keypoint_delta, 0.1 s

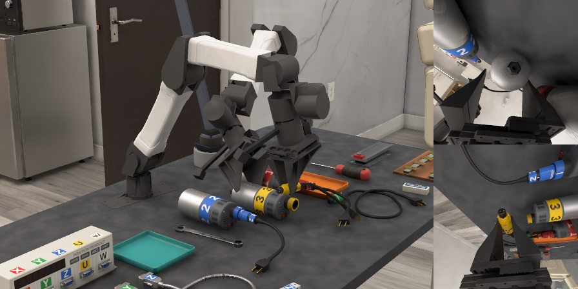R 147 543 1436, 25 97 8, -67 11 74, 21. L 67 615 1613, 40 56 -73, 63 41 66, 75. Camera 661, 0 30 95, 100 1 0

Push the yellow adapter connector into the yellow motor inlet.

R514503516484503492508499486 L499502498503502503497498497
